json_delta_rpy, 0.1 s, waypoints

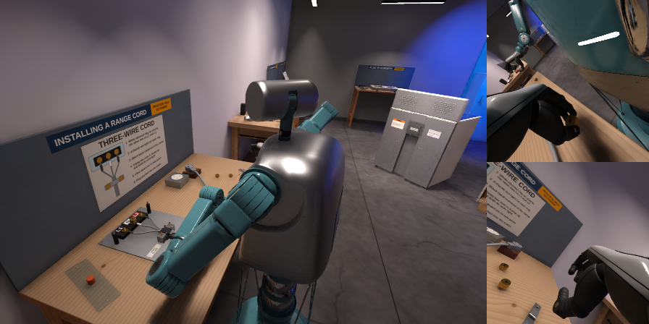R 376 -498 132, 65 2 -76, 76 -16 64, 18, tips 17 23 106, 17 70 108, 6 44 75. L 234 8 52, 0 0 -100, 10 99 0, 16, tips 15 -30 124, 25 -60 126, 7 -62 125. Base. Camera -133 673 723, 39 -80 -45, -89 -45 4

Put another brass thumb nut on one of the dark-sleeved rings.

{"right": {"position": {"x": -0.5, "y": 0.6, "z": 0.4}, "rotation": {"roll": -0.4, "pitch": 0.2, "yaw": 0.3}, "thumb": {"thumb_x": 0.0, "thumb_y": 0.1, "thumb_z": 0.0}, "index": {"index_x": -0.1, "index_y": -0.1, "index_z": 0.0}, "middle": {"middle_x": 0.0, "middle_y": 0.0, "middle_z": 0.1}}, "left": {"position": {"x": -3.4, "y": 2.3, "z": 55.1}, "rotation": {"roll": 0.1, "pitch": -0.1, "yaw": 0.1}, "grip": 0.02, "thumb": {"thumb_x": 2.2, "thumb_y": -14.6, "thumb_z": -4.4}, "index": {"index_x": -1.8, "index_y": 8.0, "index_z": -2.5}, "middle": {"middle_x": -0.3, "middle_y": 6.4, "middle_z": -2.4}}, "base": {"forward": 0.2, "left": 0.1, "turn_left": 0.0}}
